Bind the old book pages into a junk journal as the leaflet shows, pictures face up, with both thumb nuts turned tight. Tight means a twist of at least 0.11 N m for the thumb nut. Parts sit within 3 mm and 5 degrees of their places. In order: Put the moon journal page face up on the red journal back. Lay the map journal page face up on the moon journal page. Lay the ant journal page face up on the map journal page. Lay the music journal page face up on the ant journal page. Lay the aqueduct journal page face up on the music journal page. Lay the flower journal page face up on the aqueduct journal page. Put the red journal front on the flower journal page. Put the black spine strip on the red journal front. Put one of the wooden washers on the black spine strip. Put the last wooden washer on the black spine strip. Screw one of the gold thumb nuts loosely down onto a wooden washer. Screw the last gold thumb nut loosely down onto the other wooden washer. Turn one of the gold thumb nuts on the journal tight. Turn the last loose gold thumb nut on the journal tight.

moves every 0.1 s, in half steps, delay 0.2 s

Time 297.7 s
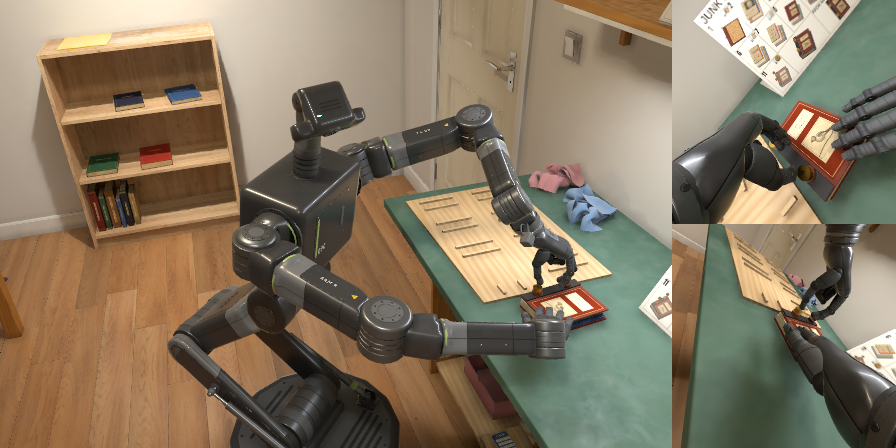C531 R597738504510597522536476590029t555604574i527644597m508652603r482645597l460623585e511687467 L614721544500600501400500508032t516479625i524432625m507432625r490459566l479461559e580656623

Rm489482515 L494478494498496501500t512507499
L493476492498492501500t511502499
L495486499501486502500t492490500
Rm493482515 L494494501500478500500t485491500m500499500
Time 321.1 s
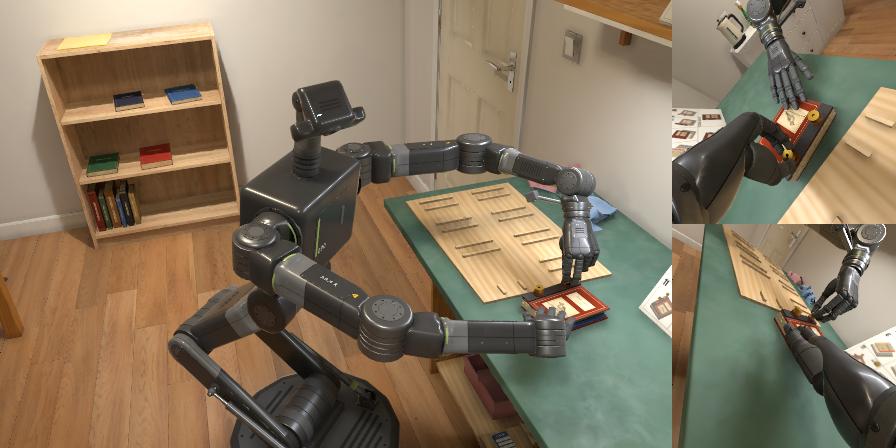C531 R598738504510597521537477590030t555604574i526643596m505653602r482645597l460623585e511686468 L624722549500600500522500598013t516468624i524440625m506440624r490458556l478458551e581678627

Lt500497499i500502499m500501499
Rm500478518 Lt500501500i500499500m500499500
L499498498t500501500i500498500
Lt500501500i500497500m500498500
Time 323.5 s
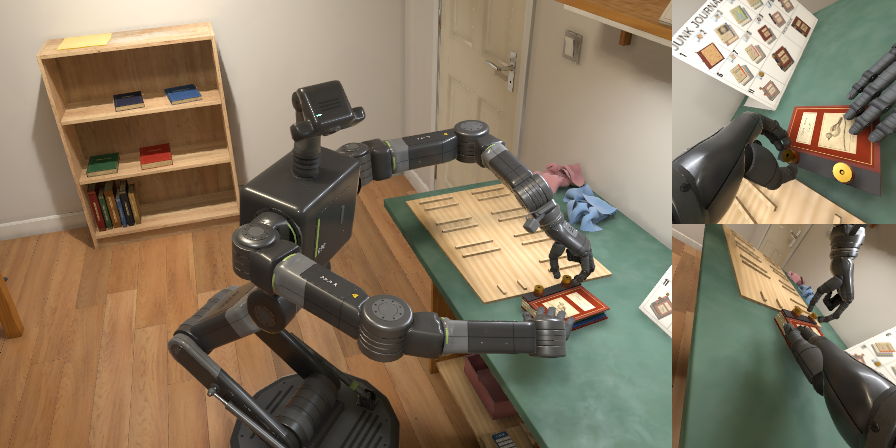C531 R598739504510597521537477590030t555604574i526643596m504653602r482645597l460623585e512686468 L624722549500600500403500526029t515475624i524432625m506432625r490460566l479461560e581670631

L498500501503392501500
L497498499503392501500e497500393
L496500500501392502500e491488394
L496500500501406502500e485472407
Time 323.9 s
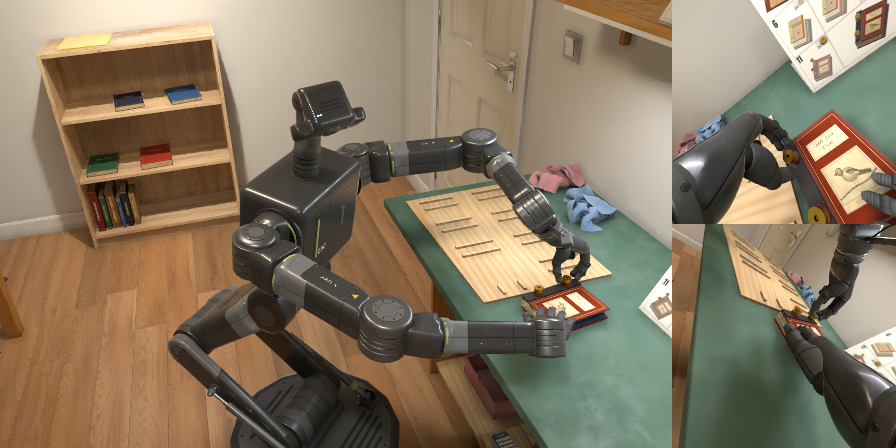C531 R598739504510597521537477590030t555604574i526643596m504653602r482645597l460623585e511687468 L625722549500600499412500453029t515475624i524432625m506432625r490460566l479461560e582670612

L497498502503426501500e483472424
L498496501503456501500
L498498501501482502500
hold
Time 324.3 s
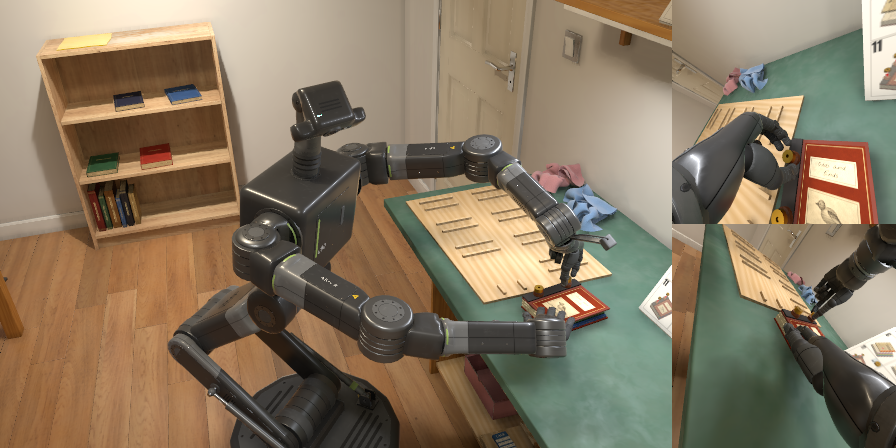C531 R598739504510597521537477590030t555604574i526643596m504653602r482645597l460623585e511686468 L624722549500600500450500413029t515475624i524432625m506432625r490460566l479461560e580666599

hold
Lt500495500i500503500m500504500
Li500509500m500509500
Lt500495500m500504500
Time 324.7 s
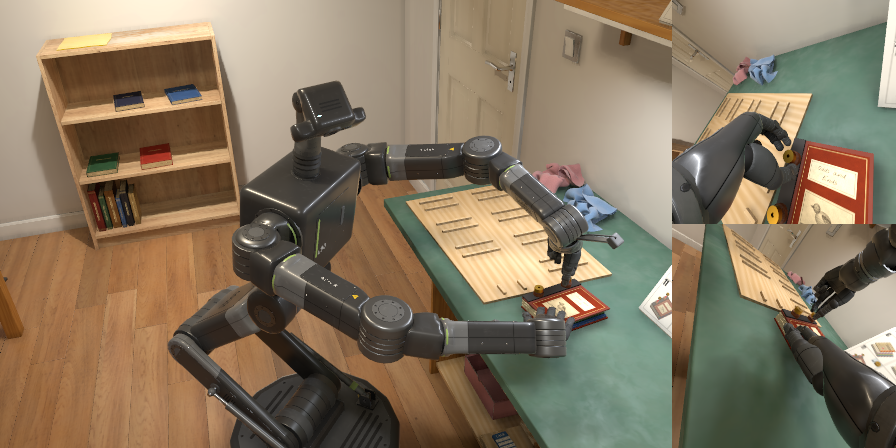C531 R598739504510597521537477590030t555604574i526643596m504653602r482645597l460623585e511686467 L624721549500600500457500410028t515475624i524432625m506432625r490460566l479461560e579666597

Lt500495500i500504500m500504500
Lt500498499i500499500m501500500
Rm501478519 Lt500494498i500500499m500502499r500500499l500500499
Lt500492498i499502499m500503499r500500497l500500497
Ll501500497
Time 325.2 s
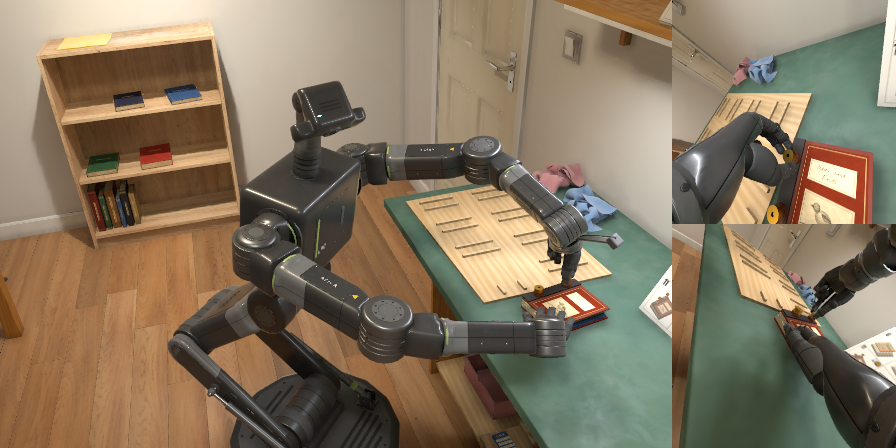C531 R598739504510597521537477590030t555604574i526643596m504654602r482645597l460623585e511686467 L624721549499600500457500410017t515471625i524439625m506439625r490460566l479461560e579666597

L499498503499508498500t500492498i500503500m500503499r500500497e501490506
L501498502499530498500t501491498m500503499r500500497l501499497e501470522
L501498502500556500500t501490497i500504499m500504499
L501498502500580500500r500500497
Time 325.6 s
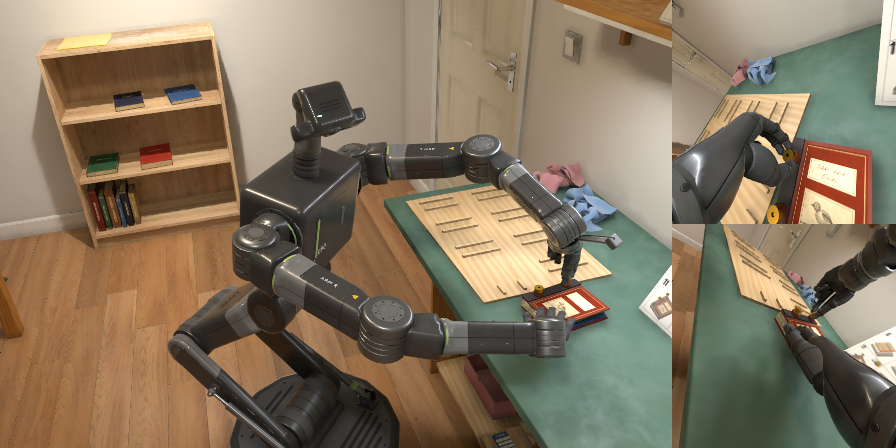C531 R598739504510597521537477590030t555604574i526643596m504654602r482645597l460623585e511686467 L624722549500600500453500412015t515469624i523439625m506440624r490460563l480461557e579665597

L501500502500598500500t500489497i499505499m500504499r500500497l500500498
L501498502500606500500l500500498
L501498502500608500500r500499498
L502500499498608501500e497504597
